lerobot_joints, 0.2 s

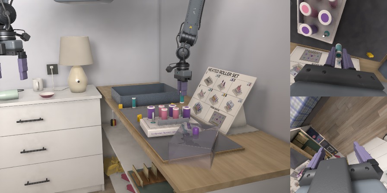R joints 77 10 -98 66 -75 -8 146, 532 -56 332, 0 0 -100, 0 -100 0, 94. L joints -11 85 -93 103 14 -18 -150, -36 500 162, 0 0 -100, -82 -57 0, 22. Torso joints 713. Base. Camera 1366 611 484, -95 -21 -24, -21 98 -1
{"right_j1.pos": 76.8, "right_j2.pos": 10.3, "right_j3.pos": -98.1, "right_j4.pos": 66.2, "right_j5.pos": -75.2, "right_j6.pos": -7.7, "right_j7.pos": 145.9, "right_grip.pos": 100, "left_j1.pos": -10.7, "left_j2.pos": 85.0, "left_j3.pos": -93.0, "left_j4.pos": 102.9, "left_j5.pos": 14.4, "left_j6.pos": -17.5, "left_j7.pos": -149.7, "left_grip.pos": 23, "t1.pos": 713.3, "forward.pos": 0.0, "left.pos": 0.0, "turn_left.pos": 0.0}

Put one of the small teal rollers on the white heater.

{"right_j1.pos": 76.8, "right_j2.pos": 10.3, "right_j3.pos": -98.1, "right_j4.pos": 66.2, "right_j5.pos": -75.2, "right_j6.pos": -7.7, "right_j7.pos": 145.9, "right_grip.pos": 100, "left_j1.pos": -6.7, "left_j2.pos": 88.1, "left_j3.pos": -89.3, "left_j4.pos": 105.3, "left_j5.pos": 6.5, "left_j6.pos": -17.2, "left_j7.pos": -150.1, "left_grip.pos": 0, "t1.pos": 713.2, "forward.pos": 0.0, "left.pos": 0.0, "turn_left.pos": 0.0}
